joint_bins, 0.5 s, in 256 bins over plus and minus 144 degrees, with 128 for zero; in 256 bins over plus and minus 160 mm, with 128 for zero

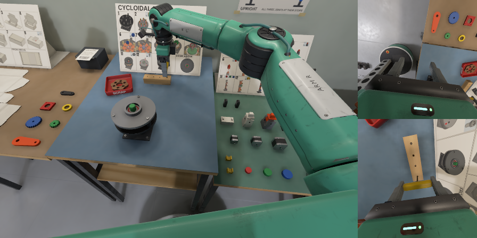R joints 95 5 -96 47 -84 89 -35, 767 -38 79, 2 -1 -100, 97 -23 2, 71. L joints 108 79 -77 123 111 -113 -56, 401 398 236, 0 0 -100, 96 -27 0, 70. Torso joints 499. Base. Camera 131 -8 485, 63 -9 -77, -14 -99 0

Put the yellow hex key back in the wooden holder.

128 128 128 128 128 128 128 221 128 128 128 128 128 128 128 163 128 128 128 128
